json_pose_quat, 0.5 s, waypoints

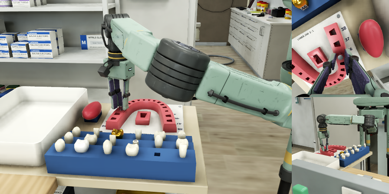R 642 -295 53, 0 0 -100, 74 -67 0, 23. Base. Camera 684 502 402, -14 -91 -38, -99 16 -1
{"arm": {"position": [0.642, -0.295, 0.053], "rotation": [0.000, 0.915, 0.403, 0.001], "gripper": 0.023}, "base": [0.000, 0.000, 0.000]}

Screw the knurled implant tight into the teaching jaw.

{"arm": {"position": [0.641, -0.296, 0.054], "rotation": [0.001, 0.773, 0.634, 0.000]}}
